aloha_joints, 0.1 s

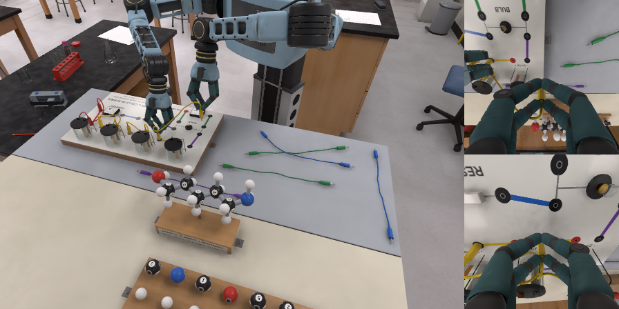R joints 85 44 -103 109 70 -61 -43, 484 -112 917, 25 16 -95, -40 92 5, 0, tips 19 -5 130, 19 5 130, -19 9 129, -19 -8 129. L joints 114 20 -107 116 -89 81 -152, 407 37 1048, 29 12 -95, -40 92 0, 0, tips 19 5 130, 19 -6 131, -19 -9 130, -19 8 130. Torso joints 747. Base. Camera 935 601 1585, -55 -45 -70, -65 76 2
[1.991, 0.346, -1.864, 2.024, -1.560, 1.417, -2.661, 0.00, 0.019, 0.005, 0.130, 0.019, -0.006, 0.131, -0.019, -0.009, 0.130, -0.019, 0.008, 0.130, 1.475, 0.764, -1.798, 1.894, 1.220, -1.067, -0.742, 0.00, 0.019, -0.005, 0.130, 0.019, 0.005, 0.130, -0.019, 0.009, 0.129, -0.019, -0.008, 0.129, 0.747, 0.000, 0.000, 0.000]

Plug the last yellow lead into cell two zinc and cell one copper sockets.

[1.990, 0.345, -1.864, 2.018, -1.558, 1.417, -2.666, 0.00, 0.019, -0.007, 0.125, 0.019, 0.013, 0.121, -0.019, 0.009, 0.122, -0.019, -0.009, 0.121, 1.456, 0.748, -1.808, 1.865, 1.218, -1.057, -0.750, 0.00, 0.019, 0.006, 0.125, 0.019, -0.012, 0.120, -0.019, -0.007, 0.122, -0.019, 0.007, 0.122, 0.747, 0.000, 0.000, 0.000]
